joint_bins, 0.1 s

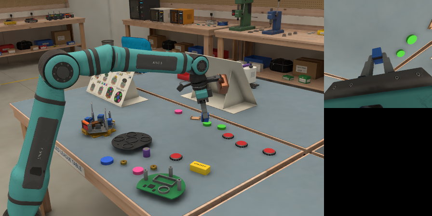R joints 7 15 86 -3 69 29, 843 -106 116, 16 -8 -98, 58 82 3, 25. Base. Camera -100 -1189 670, 52 78 -34, 82 -56 -4

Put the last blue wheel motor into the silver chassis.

123 121 135 125 131 149 0 128 128 128
